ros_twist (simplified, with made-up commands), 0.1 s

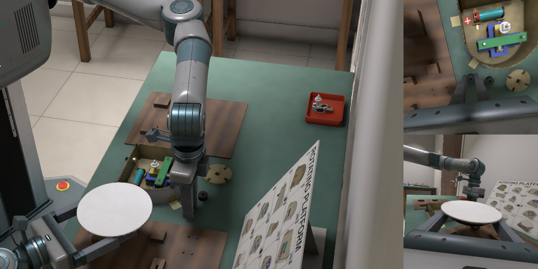R 657 -204 97, 31 95 0, 95 -31 0, 114. L 717 -29 8, 0 0 -100, -38 92 0, 22. Base. Camera 1410 -852 1093, -48 61 -63, 79 61 -2

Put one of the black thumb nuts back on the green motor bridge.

right_twist: {linear: {x: 0.000, y: 0.000, z: 0.000}, angular: {x: 0.00, y: 0.00, z: 0.00}}
right_gripper: {position: 0.112}
left_twist: {linear: {x: 0.000, y: -0.001, z: 0.029}, angular: {x: 0.03, y: -0.02, z: 0.09}}
left_gripper: {position: 0.000}
cmd_vel: {linear: {x: 0.000, y: 0.000}, angular: {z: 0.00}}
